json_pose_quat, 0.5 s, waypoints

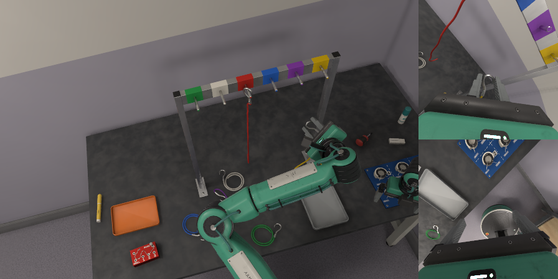R 573 74 225, 0 0 -100, 0 -100 0, 110. L 628 393 450, 75 54 -39, 64 -44 63, 28. Camera -51 358 1365, 48 28 -83, 37 -92 -10
{"right": {"position": [0.573, 0.074, 0.225], "rotation": [0.001, 1.000, 0.000, -0.001], "gripper": 0.110}, "left": {"position": [0.628, 0.393, 0.450], "rotation": [0.035, 0.642, 0.530, 0.553], "gripper": 0.028}}

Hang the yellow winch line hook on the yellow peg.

{"right": {"rotation": [0.000, 1.000, 0.000, -0.001]}, "left": {"position": [0.668, 0.365, 0.552], "rotation": [-0.123, 0.666, 0.314, 0.665], "gripper": 0.000}}
